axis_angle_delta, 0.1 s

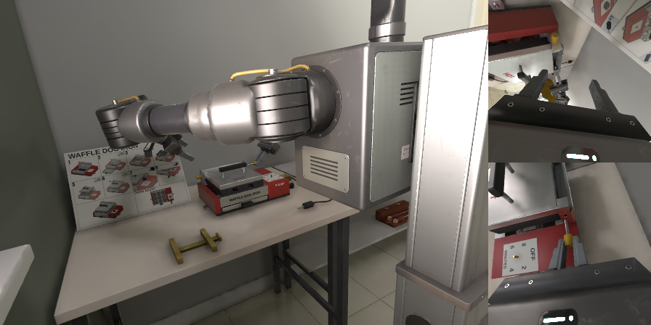R 709 -74 106, 4 71 -71, 100 -6 0, 14. L 717 237 224, 31 -72 -62, 87 -5 50, 80. Base. Camera -311 540 452, 85 -45 -27, -49 -87 -9

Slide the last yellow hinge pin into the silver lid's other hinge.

right position: 0.1 0.3 -0.5; rotation: -0.39 -0.77 -0.50 0.3; gripper: 0.0
left position: -0.1 -0.1 0.1; rotation: 0.69 -0.62 -0.38 0.1
base: 0.0 0.0 0.0
